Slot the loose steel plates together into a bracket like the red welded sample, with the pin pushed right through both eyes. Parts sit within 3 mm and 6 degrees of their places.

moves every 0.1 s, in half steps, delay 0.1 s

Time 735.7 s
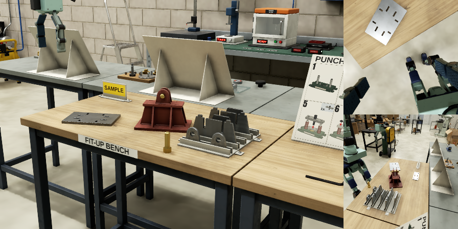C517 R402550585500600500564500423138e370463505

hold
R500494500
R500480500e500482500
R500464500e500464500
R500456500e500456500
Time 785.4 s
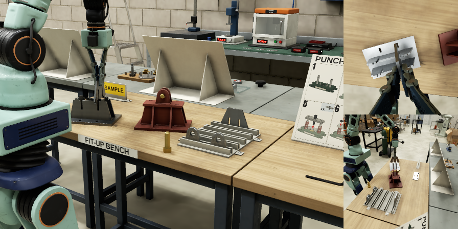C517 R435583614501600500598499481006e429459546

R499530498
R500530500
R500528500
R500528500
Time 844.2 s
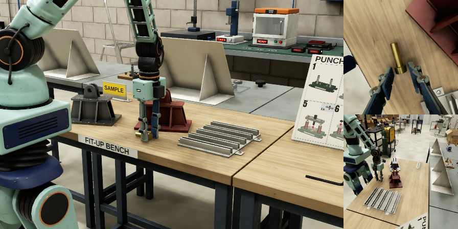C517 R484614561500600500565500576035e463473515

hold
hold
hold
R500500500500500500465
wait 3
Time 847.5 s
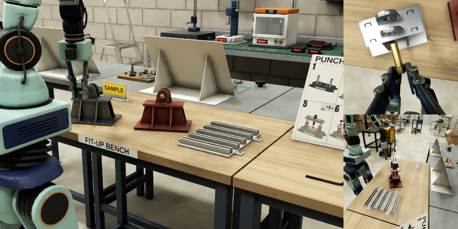C517 R422588591501600508598500481024e419451529

R500498500502500499500
R501498504
R503500508
R506502511500498500500
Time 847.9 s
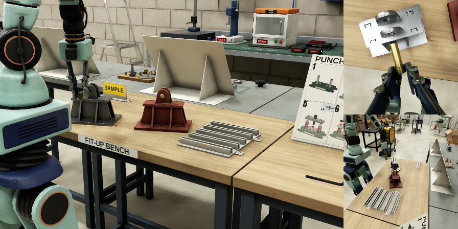C517 R422588592502600509598500481024e419452529

R504500512
R503500510502498499500
R503500510
R503500510
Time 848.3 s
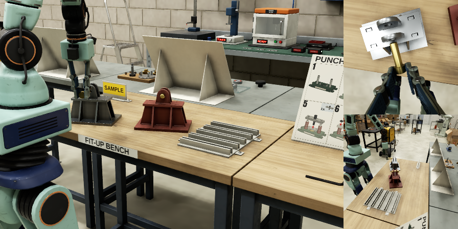C517 R423588594502600509598500483024e421452531

R503498510
R502498509
R502500509
R501500512
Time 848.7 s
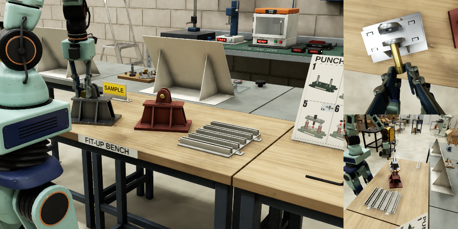C517 R424588597502600510598500483024e422453532

R501500512
R503500510
R502498509
R502498509
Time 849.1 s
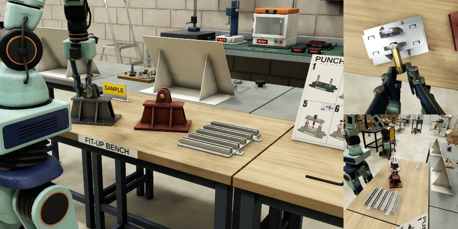C517 R424588599502600510598500483024e424453533

R503500510
R501500512e518506507
R501500512e516506505
R503500510e506504505
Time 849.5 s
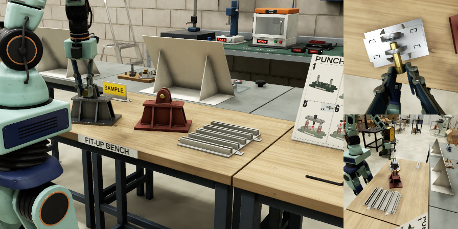C517 R425588601502600510598500483024e427455535

R502500509
R503500510
R503500510
R503500510
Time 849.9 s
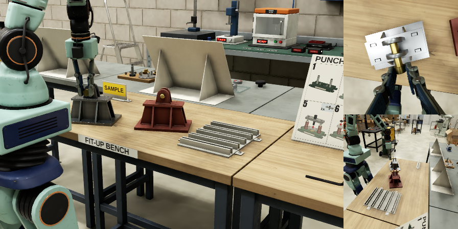C517 R425588603502600510598500483024e428455536

R503500510
R504500515
R504500515
R501500512
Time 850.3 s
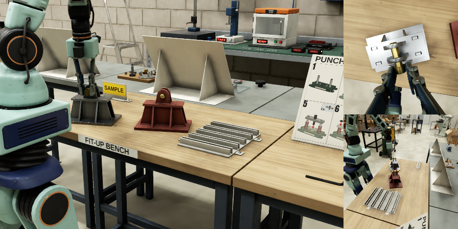C517 R426588606502600510598500483024e429456538

R502500509
R502500509
R502500506
hold
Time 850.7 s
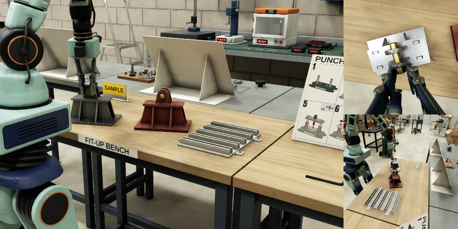C517 R426588608502600510598500483024e430457539

hold
R500500500500500500520
hold
hold
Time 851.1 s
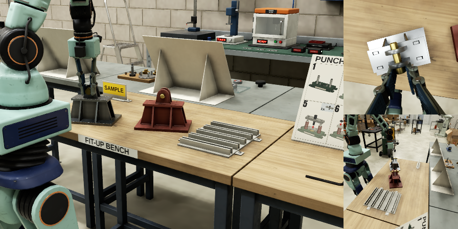C517 R426588608502600510598500483029e430457539

hold
R500498500
R500486497
R499470496
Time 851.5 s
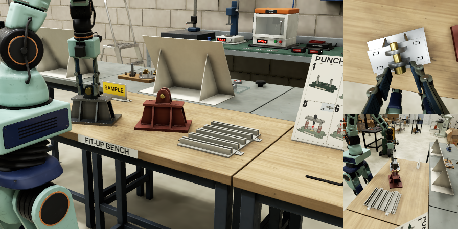C517 R426587608502600510598500483044e429456538

R499446498
R501430504
R504426522
R508430539
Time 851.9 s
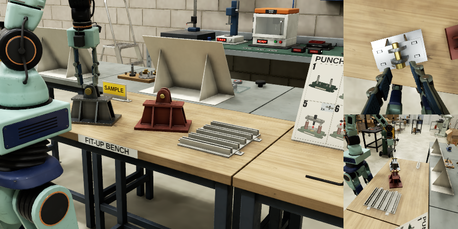C517 R426575608502599510598500483044e422453531

R509448541
R507462535
R503480520
hold
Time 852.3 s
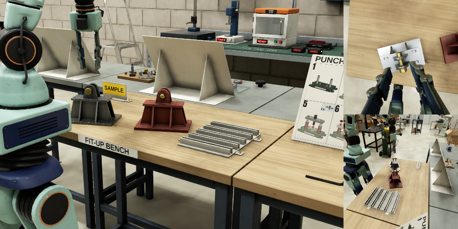C517 R427564616502600510598500483044e423453532

R501500502
hold
hold
hold
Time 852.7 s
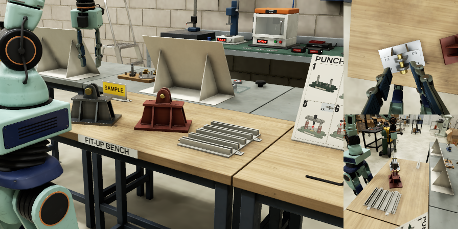C517 R428564617502600510598500483044e423453532

hold
hold
hold
hold
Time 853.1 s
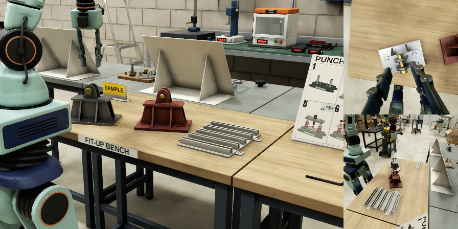C517 R428564617502600510598500483044e423453532

done
